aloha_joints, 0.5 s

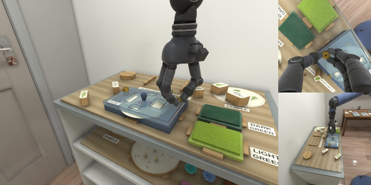R joints 117 59 -123 110 -77 9 -4, 695 -442 72, 0 -1 -100, -79 62 -1, 10, tips 0 -16 174, 15 16 176, -15 17 176. Torso joints 612. Camera 321 -587 276, 70 57 -43, 61 -79 -5
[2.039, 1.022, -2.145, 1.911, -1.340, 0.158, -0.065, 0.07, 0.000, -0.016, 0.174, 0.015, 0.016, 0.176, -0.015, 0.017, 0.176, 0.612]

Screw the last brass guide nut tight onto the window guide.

[1.994, 1.038, -2.100, 1.910, -1.358, 0.150, 0.913, 0.00, 0.000, 0.008, 0.162, 0.015, -0.005, 0.168, -0.015, -0.005, 0.168, 0.610]
